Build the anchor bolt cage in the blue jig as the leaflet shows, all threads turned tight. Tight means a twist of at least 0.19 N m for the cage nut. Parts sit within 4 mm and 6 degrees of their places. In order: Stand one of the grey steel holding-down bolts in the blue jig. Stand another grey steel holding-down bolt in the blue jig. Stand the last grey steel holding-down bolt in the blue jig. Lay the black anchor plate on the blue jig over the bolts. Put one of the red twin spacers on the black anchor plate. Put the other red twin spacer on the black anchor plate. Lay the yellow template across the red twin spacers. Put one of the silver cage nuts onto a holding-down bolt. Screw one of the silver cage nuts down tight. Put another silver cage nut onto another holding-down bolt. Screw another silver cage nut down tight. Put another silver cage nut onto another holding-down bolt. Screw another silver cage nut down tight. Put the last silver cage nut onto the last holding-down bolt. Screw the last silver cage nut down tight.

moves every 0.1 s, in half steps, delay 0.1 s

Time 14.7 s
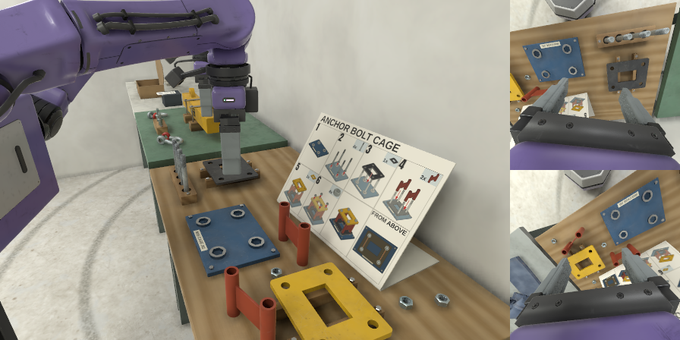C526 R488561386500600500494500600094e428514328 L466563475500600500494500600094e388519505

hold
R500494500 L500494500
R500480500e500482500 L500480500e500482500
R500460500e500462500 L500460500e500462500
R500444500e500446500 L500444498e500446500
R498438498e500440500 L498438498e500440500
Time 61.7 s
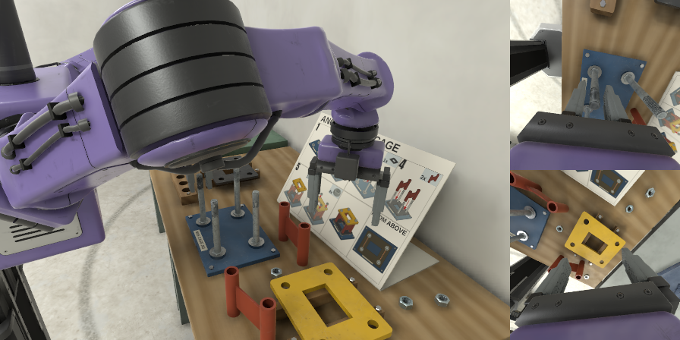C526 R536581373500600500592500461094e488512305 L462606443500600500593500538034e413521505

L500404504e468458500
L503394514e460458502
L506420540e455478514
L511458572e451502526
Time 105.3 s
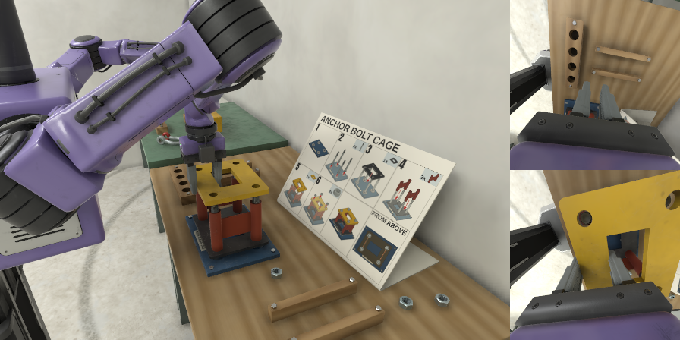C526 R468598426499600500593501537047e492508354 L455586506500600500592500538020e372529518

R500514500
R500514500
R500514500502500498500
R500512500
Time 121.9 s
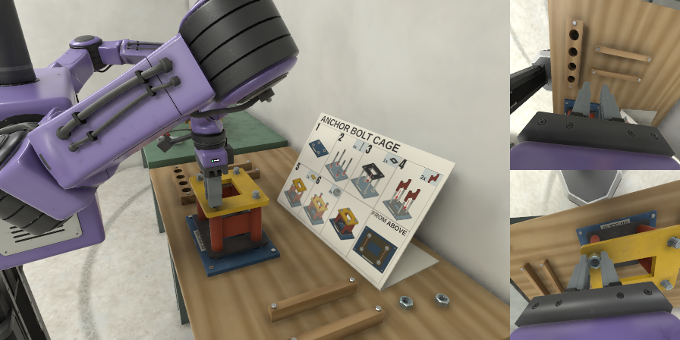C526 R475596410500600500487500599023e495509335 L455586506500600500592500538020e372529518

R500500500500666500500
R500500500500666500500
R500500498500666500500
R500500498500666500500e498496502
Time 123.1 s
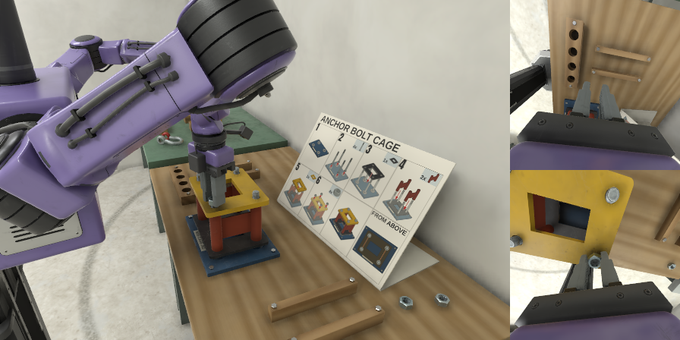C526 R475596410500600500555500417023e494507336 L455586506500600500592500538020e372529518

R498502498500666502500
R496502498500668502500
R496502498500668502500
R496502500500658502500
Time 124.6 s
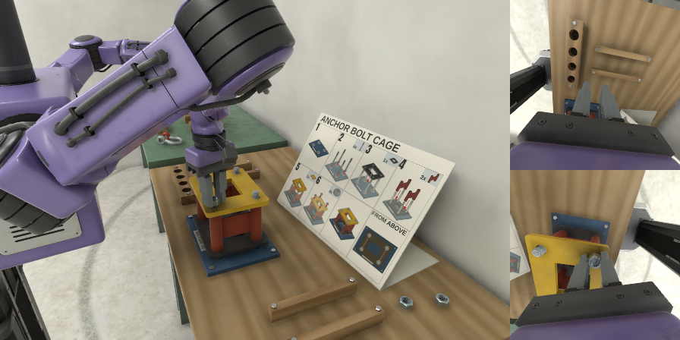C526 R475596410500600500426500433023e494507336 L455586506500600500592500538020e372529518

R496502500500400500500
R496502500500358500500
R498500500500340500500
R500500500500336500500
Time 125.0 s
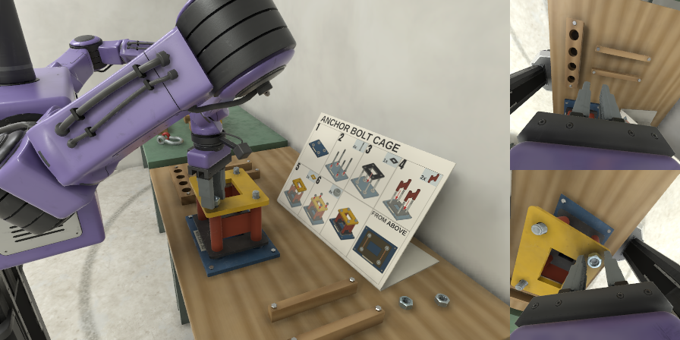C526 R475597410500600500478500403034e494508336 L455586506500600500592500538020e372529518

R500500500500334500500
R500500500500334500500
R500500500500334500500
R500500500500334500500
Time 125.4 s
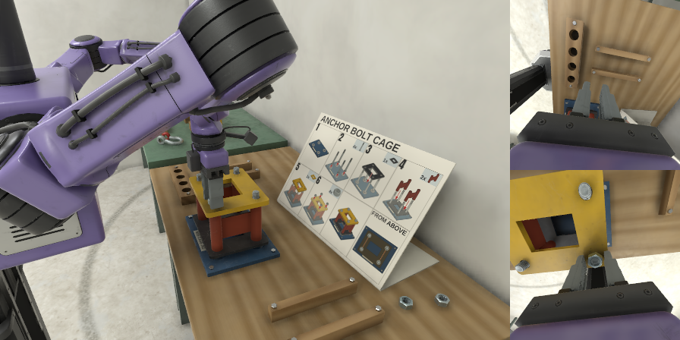C526 R475597410500600500562500422034e495508336 L455586506500600500592500538020e372529518

R500500500500334500500
R500500500500334500500
R500500500500334500500
R500500500500334500500
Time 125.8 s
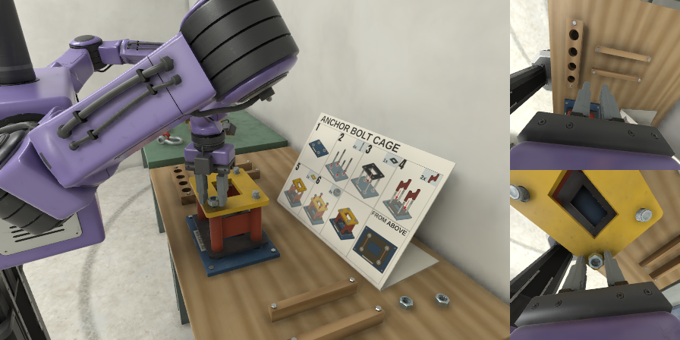C526 R475597410500600500600500499034e495509336 L455586506500600500592500538020e372529518

R500500500500334502500
R500500500500334502500e498498500
R500500500500334500500
R500500500500334500500
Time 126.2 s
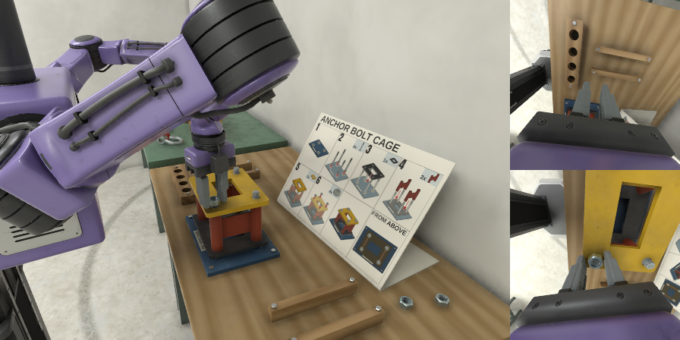C526 R475597410500600500563500578034e495509336 L455586506500600500592500538020e372529518

R498500498500334500500
R500500500500334500500
R500500500500334500500
R500500500500334500500
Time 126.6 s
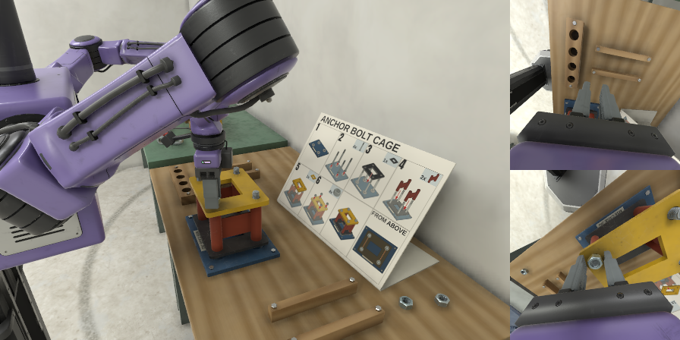C526 R475597410500600500490500599034e495509336 L455586506500600500592500538020e372529518

R500500500500336500500
R500500500500350500500
R500500500500376500500
R500500500500446500500
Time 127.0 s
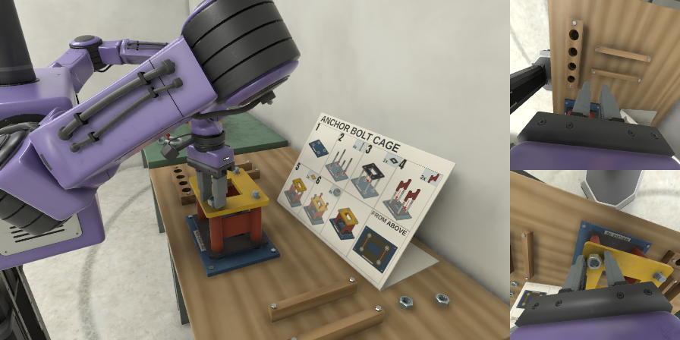C526 R475597410500600500418500557034e495509335 L455586506500600500592500538020e372529518

R500500498500520500466
R500500498500590500500e498494500
R500500498500632500500
R498500500500654500500
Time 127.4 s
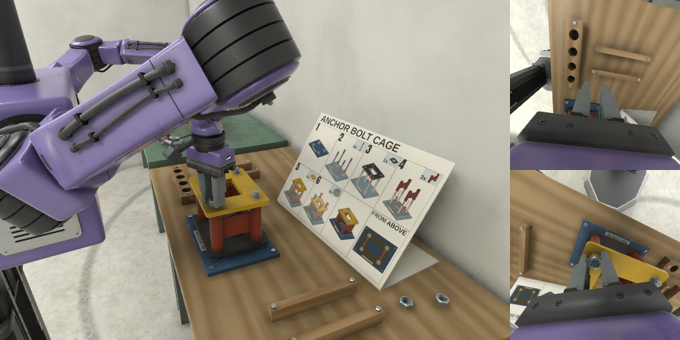C526 R475597410500600500430500571023e495509335 L455586506500600500592500538020e372529518

R498500502500662500500
R500500500500664500500
R500500500500666500500
R500500500500666500500
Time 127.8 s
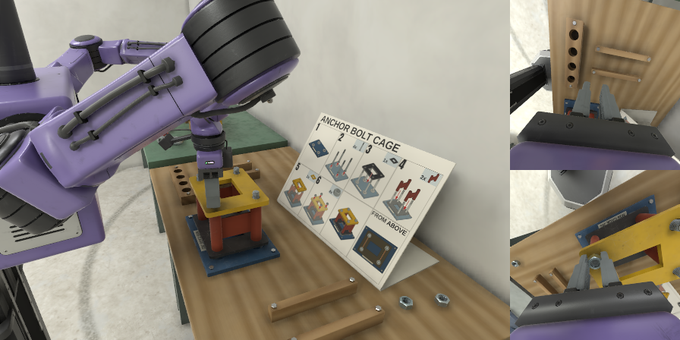C526 R475597410500600500510500600023e495509336 L455586506500600500592500538020e372529518

R500500500500666500500e498496500
R500500498500666500500
R500500498500666500500
R498500498500666500500
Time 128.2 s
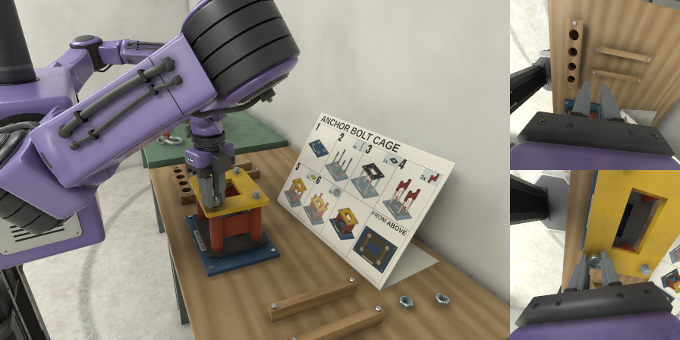C526 R475597410500600500577500564023e495509336 L455586506500600500592500538020e372529518

R498502498500666502500
R498502498500666502500
R498502498500666502500e498496500
R498502498500666502500
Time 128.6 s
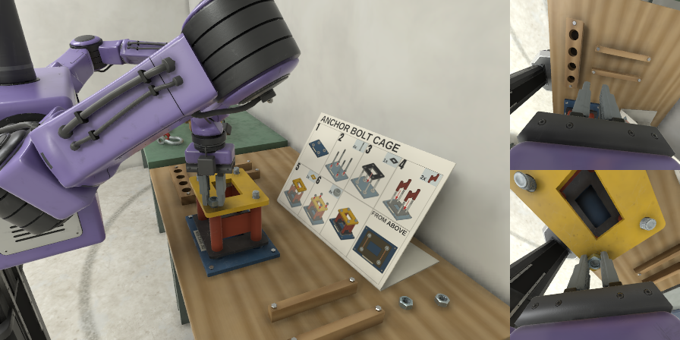C526 R475597410500600500595500469023e495509336 L455586506500600500592500538020e372529518

R496502498498666502500
R496502498498666502500
R496502498500666502500
R496502498500666502500
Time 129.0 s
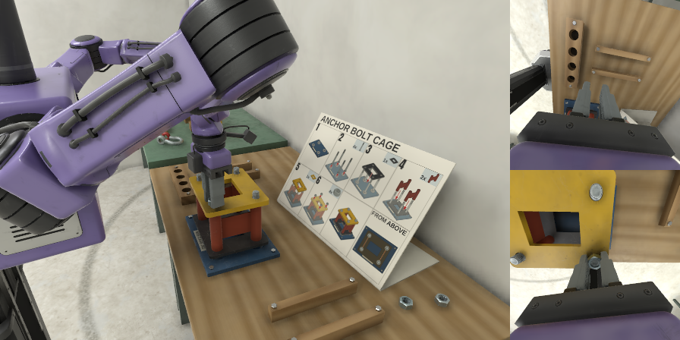C526 R475597410500600500545500411023e495508336 L455586506500600500592500538020e372529518

R496502498500666502500
R496502498500666502500
R496502498500658502500
R498502500500618502500
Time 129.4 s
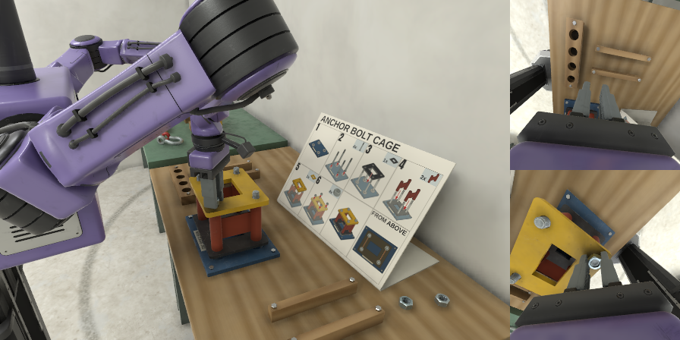C526 R475597410500600500449500414023e495508336 L455586506500600500592500538020e372529518

hold
hold
hold
hold
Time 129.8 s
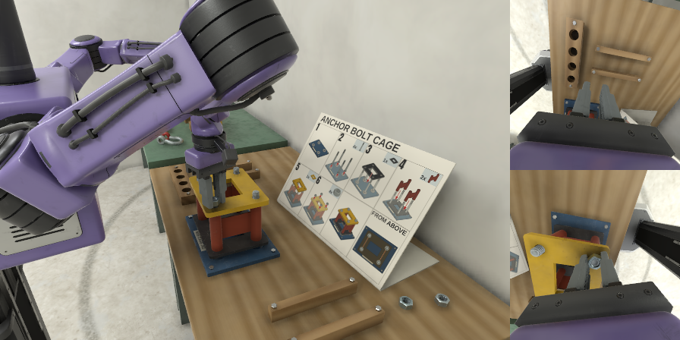C526 R475597410500600500426500433023e495508336 L455586506500600500592500538020e372529518

hold
R496502500500450500511
R496500500500400500500
R498500500500358500500e498498500
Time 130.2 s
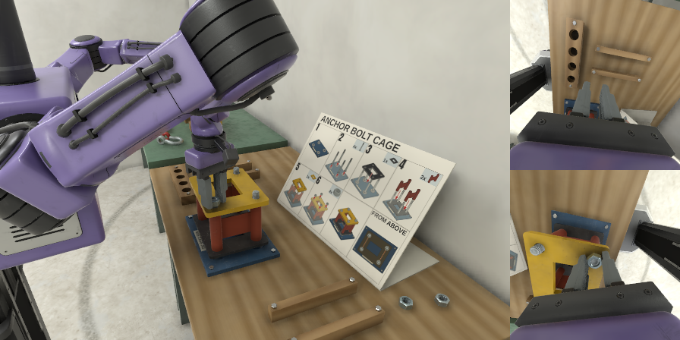C526 R475597410500600500440500420034e495508336 L455586506500600500592500538020e372529518

R500500500500342502500
R500500498500336502500
R500500498500334500500
R500500500502334500500
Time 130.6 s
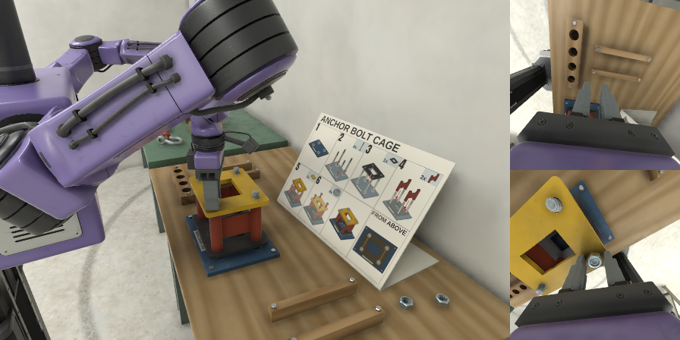C526 R475597410500600500511500401034e495508336 L455586506500600500592500538020e372529518

R500500500502334500500
R500500500500334500500
R500500500500334500500
R500498500500334500500
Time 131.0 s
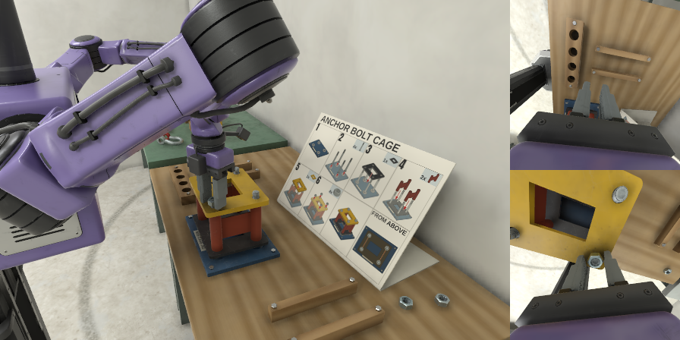C526 R475597410500600500584500446034e495509336 L455586506500600500592500538020e372529518

R500498500500334500500
R500498500502334500500
R500500500502334500500e498496500
R500500500500334500500
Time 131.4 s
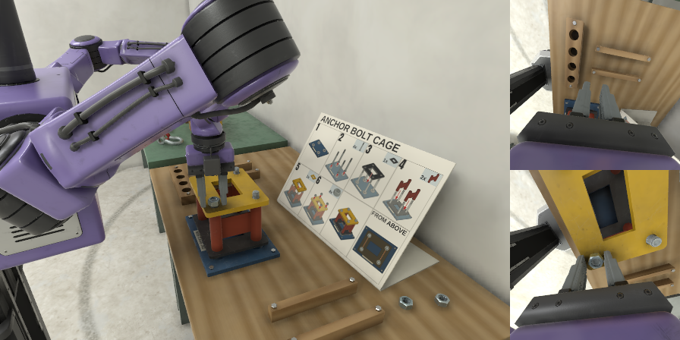C526 R475597410500600500590500543034e495509335 L455586506500600500592500538020e372529518

R500500500500334500500
R500500500500334500500
R500500500500334500500
R500500500500334500500
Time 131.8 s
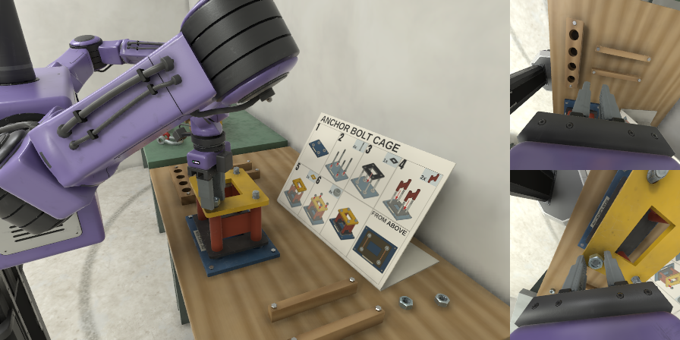C526 R475597410500600500534500594034e495509336 L455586506500600500592500538020e372529518

R500500500500334500500
R500498500500334500500
R500498500500336500500
R500498500500350500500
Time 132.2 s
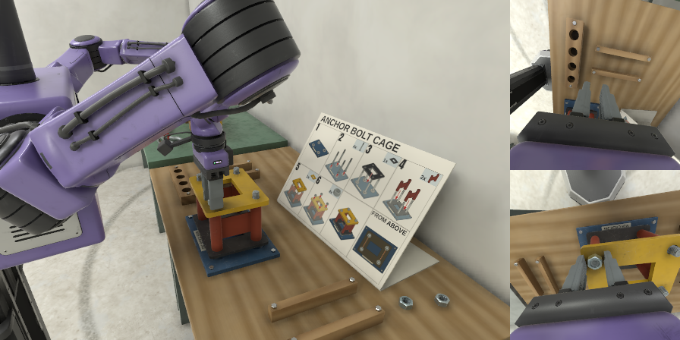C526 R475597410500600500439500579034e495509336 L455586506500600500592500538020e372529518

R500500498500376500500
R500500498500446500500
R500500500500520500466
R500500500500590500500
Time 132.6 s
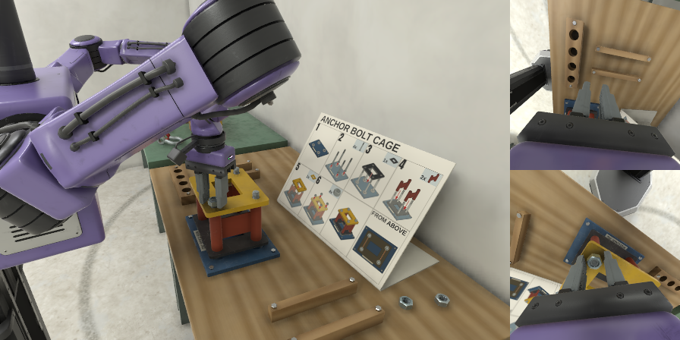C526 R475597410500600500411500546033e496509335 L455586506500600500592500538020e372529518

R500500500500632500500e496494502
R498500500500654500500
R498500500500662500500
R500500500500664500500
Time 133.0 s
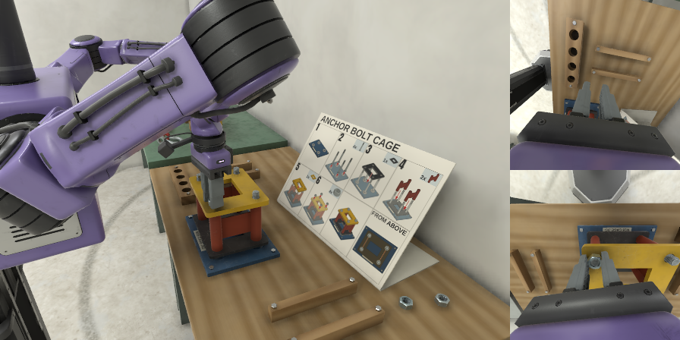C526 R475597410500600500456500590025e495509336 L455586506500600500592500538020e372529518

R500500500500666500500
R500500500500666500500
R500500498500666500500
R500500498500666500500
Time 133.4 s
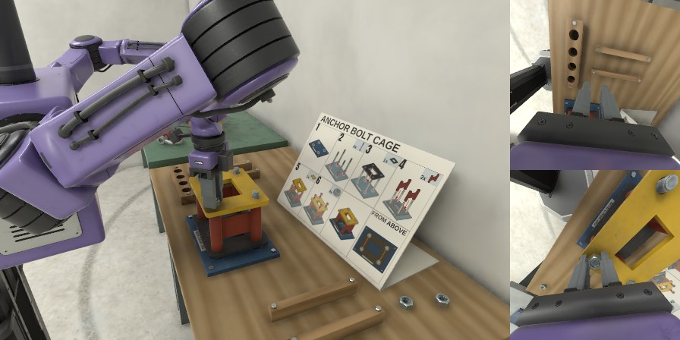C526 R475597410500600500552500585023e495509336 L455586506500600500592500538020e372529518

R500500498500666500500
R500500498500666500500e498496502
R500502498498666502500
R498502496498666502500
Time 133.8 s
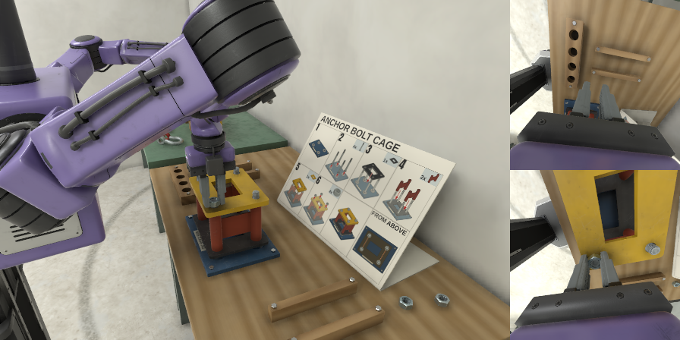C526 R475597410500600501597500524023e495509336 L455586506500600500592500538020e372529518

R498502496498666502500
R498502496500666502500
R496502496500666502500e496496502
R496502496500666502500
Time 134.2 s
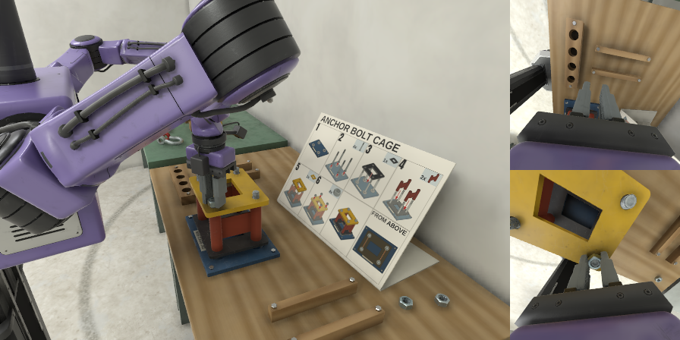C526 R475597410500600501579500439023e495509336 L455586506500600500592500538020e372529518

R496502498498666502500
R496502498500666502500
R496502498500666502500
R496502498500668502500
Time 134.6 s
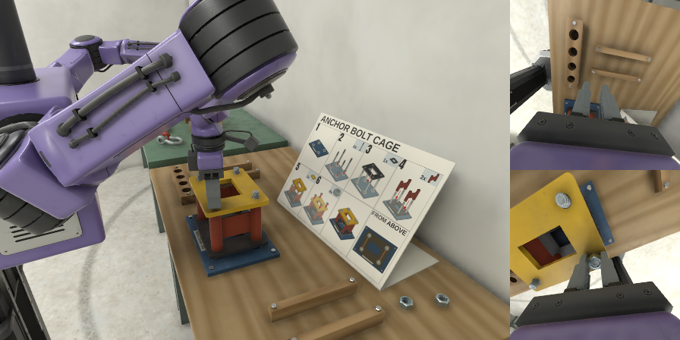C526 R475597410501600500502500400023e495508336 L455586506500600500592500538020e372529518

R496502500500658502500
R496502500500618502500
hold
hold
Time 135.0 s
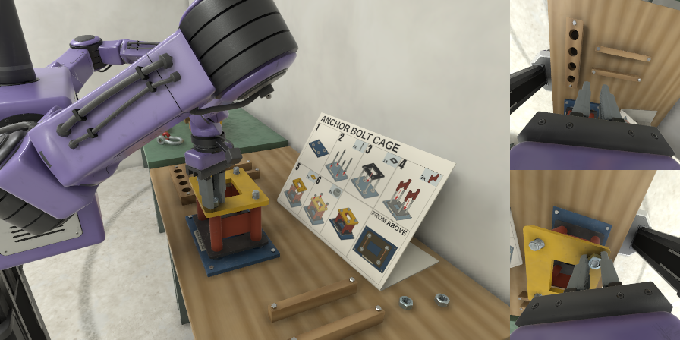C526 R475598410501600500429500430023e495508336 L455586506500600500592500538020e372529518

hold
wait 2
R500500500500500500500
hold
hold
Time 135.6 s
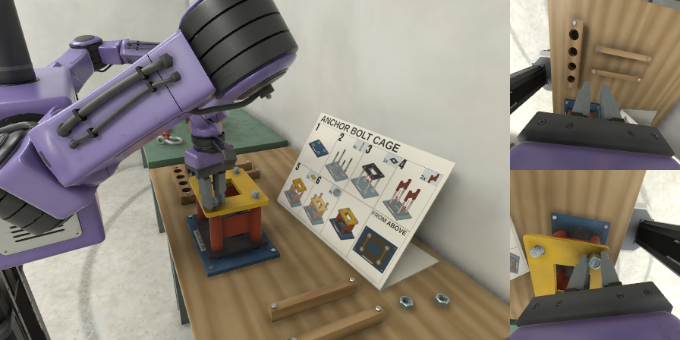C526 R475598410501600500426500433023e495508336 L455586506500600500592500538020e372529518

hold
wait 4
R498500500500492500511
R498500500500450502500
R498500500500402502500
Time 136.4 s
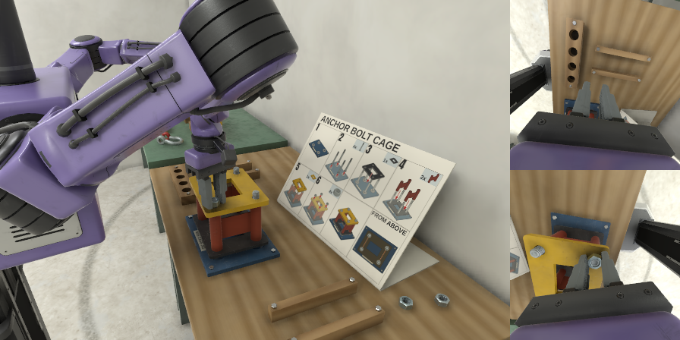C526 R475598410500600500426500432034e495508336 L455586506500600500592500538020e372529518

R500500500500362502500
R502502500500344500500
R502502500502336500500
R500500500502334500500
